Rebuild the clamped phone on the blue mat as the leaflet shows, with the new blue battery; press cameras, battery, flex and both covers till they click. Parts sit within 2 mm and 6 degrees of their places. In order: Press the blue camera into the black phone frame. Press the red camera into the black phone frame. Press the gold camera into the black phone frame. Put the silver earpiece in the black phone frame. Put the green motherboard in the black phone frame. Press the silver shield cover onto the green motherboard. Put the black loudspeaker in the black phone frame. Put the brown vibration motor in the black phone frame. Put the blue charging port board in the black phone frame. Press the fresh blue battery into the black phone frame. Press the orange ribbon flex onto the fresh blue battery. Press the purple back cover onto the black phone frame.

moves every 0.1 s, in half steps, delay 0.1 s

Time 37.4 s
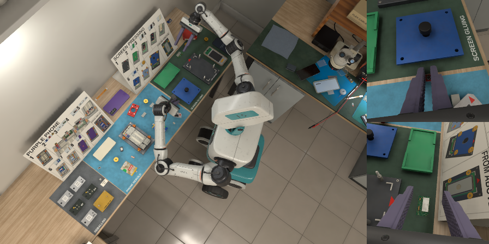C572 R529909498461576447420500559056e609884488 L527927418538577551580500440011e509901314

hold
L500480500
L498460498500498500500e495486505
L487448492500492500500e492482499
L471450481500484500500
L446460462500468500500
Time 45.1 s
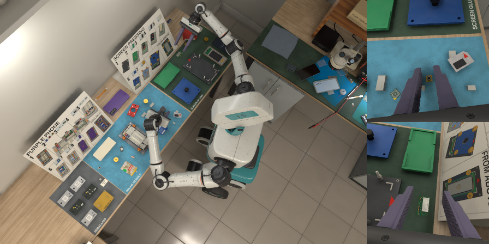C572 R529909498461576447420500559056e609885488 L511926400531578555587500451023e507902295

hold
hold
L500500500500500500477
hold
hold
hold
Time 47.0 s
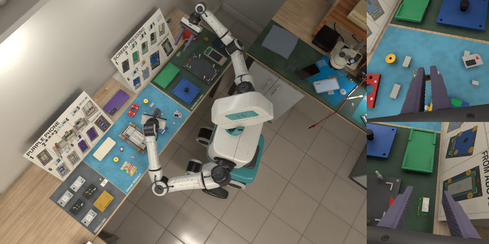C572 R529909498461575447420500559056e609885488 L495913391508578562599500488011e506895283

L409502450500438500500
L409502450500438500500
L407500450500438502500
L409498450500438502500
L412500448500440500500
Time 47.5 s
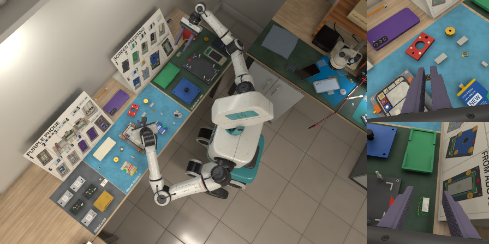C572 R529909498461576447420500559056e609884488 L469913377472578556589500546011e508894275

L419504452500444500500
L430510460500452502500
L450516471500466502500
L471520481498478500500
L485518491
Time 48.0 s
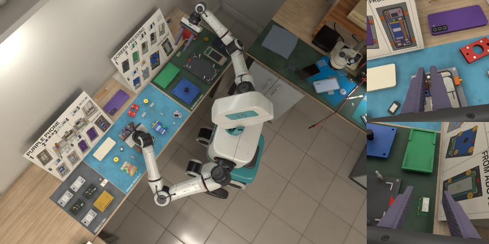C572 R529909498461576447420500559056e609884488 L451916366450578539562500579011e508894276

L496512499
L500506500
hold
L500500500500498500500
hold
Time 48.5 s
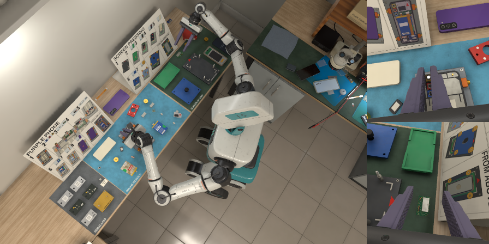C572 R529909498461576447420500559056e609884488 L450918366450578537559500580011e508895276

hold
L500506500
L500512500
L500514498
L500510498
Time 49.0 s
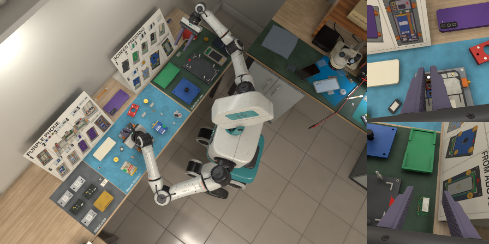C572 R529909498461576447420500559056e609884488 L450919366449578537559500581011e508896275

L502512500
L502516500498502498500
L504524499497502495500
L505534497495500493500
L505536497
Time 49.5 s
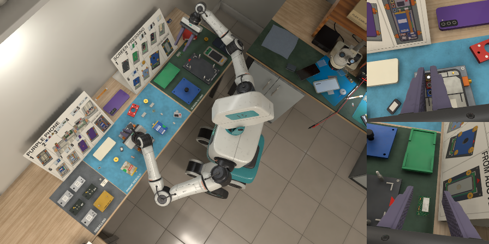C572 R530909498461575447420500559056e609884488 L450920366449578537559500580011e509896275

L505532497
L502518498497500495500
L502504500500500498510
L500500500500500500506
hold
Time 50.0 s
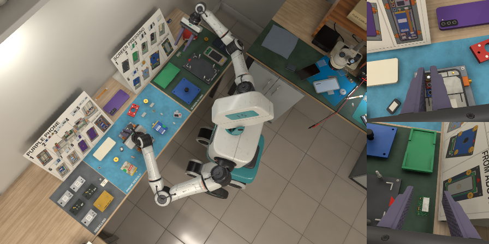C572 R529910498461576447420500559056e609884488 L450921366449577538559500581011e509896275

hold
hold
hold
hold
hold
L500488500
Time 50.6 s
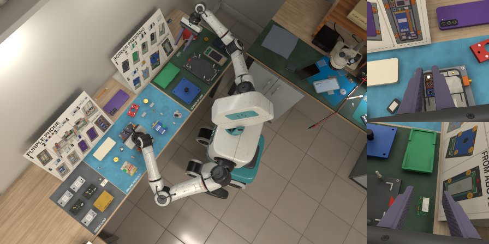C572 R529909498461576447420500559056e609884488 L450921366449578537559500580017e509896275

L498476498500498500503
L492472488500492500500
L480474472502482500500
L463478445502466500500
L449484420500450502500
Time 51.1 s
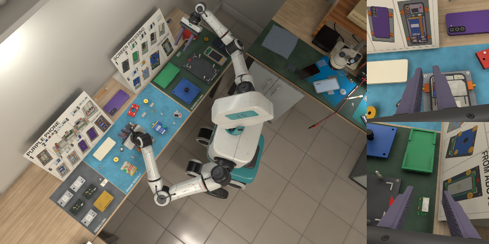C572 R529909498461576447420500559056e609884488 L445914359444577530547499588020e508893275

L437492404500438502500
L431498393500430502500
L428500386500428502500
L430502388499430504500e488472510
L438508398497436504500e487454506
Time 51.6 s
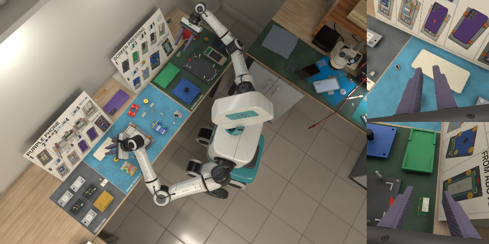C572 R529909498461576447420500559056e609885488 L427913330436576491485499599020e506889276

L446514412498444502500e485452514
L460522436500458502500e491474515
L476530461500474502500
L489528482500488502500
L497522495
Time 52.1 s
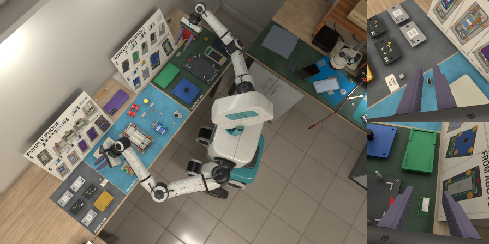C572 R529909498461576447420500559056e609884488 L418919314442575469452500588020e504884279

L500512500
hold
hold
L500518502
L500534502500502500500
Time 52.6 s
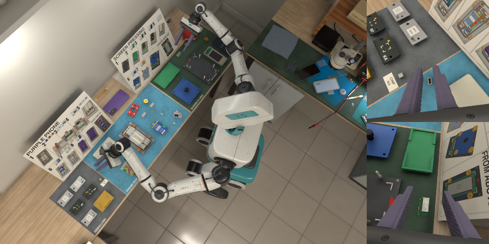C572 R529909498461576447420500559056e609884488 L418922314442575469452500588020e504885279

L500532500
L500518500
hold
L500502500
L500500500500500500480
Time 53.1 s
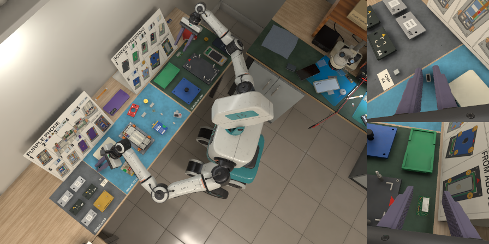C572 R529909498461576447420500559056e609884488 L418927314442575469453500588020e505887278

hold
hold
hold
hold
hold
L500480500
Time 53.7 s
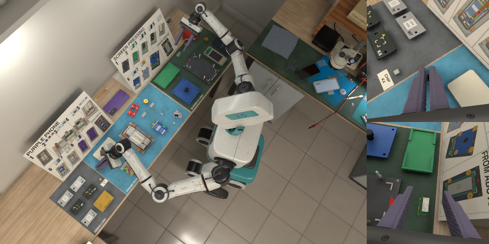C572 R529909498461576447420500559056e609884488 L418927314442575469453500588007e505887278

L502458502
L508448512500498500500e490466508
L518450525500494500500e486456520
L531458546500488500500e486454536
L543472566500484498500e485448554
